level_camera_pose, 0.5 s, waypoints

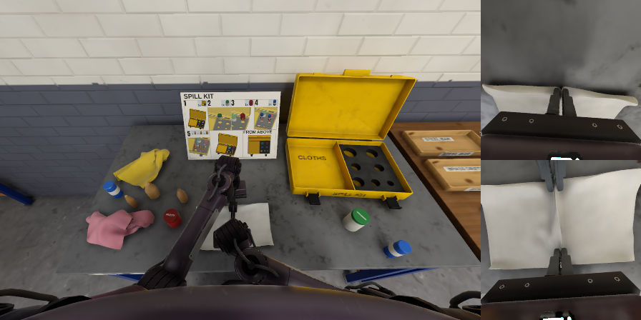R -25 681 182, -2 98 21, 100 0 7, 2. L -33 681 309, 2 98 -21, 100 0 7, 5. Base. Head 0 52. Camera 697, 0 78 62, 100 0 0
R494670295498598521600500507002 L492670327502598479600500507005 B500500500 E500500

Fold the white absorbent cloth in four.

R494668295498598521600500507000 L491668327502598479600500507007
